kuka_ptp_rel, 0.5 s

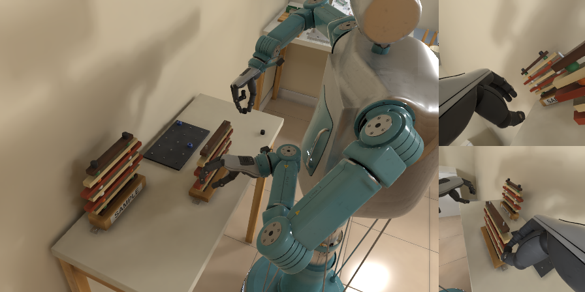R joints 70 82 -87 138 71 -33 46, 330 -180 202, -19 46 -87, 92 38 0, 5, tips 16 33 124, 16 60 125, 6 45 63. L joints 46 32 -95 129 -41 -115 93, 406 144 170, 66 18 -72, -68 -24 -69, 33, tips 15 -23 124, 21 -71 125, 4 -71 125. Torso joints 419. Camera 353 841 892, 4 -76 -65, -99 -10 6

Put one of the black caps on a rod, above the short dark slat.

R: PTP_REL {A1 3.60, A2 -17.67, A3 3.58, A4 -7.32, A5 -5.15, A6 -9.00, A7 12.10}
R: GRIP(0.0)
R: SET_thumb({thumb_x -0.8, thumb_y -2.8, thumb_z 1.7})
R: SET_index({index_x -0.6, index_y 2.6, index_z 1.5})
L: PTP_REL {A1 -2.43, A2 0.62, A3 0.19, A4 -2.41, A5 -4.12, A6 0.08, A7 1.23}
L: GRIP(33.0)
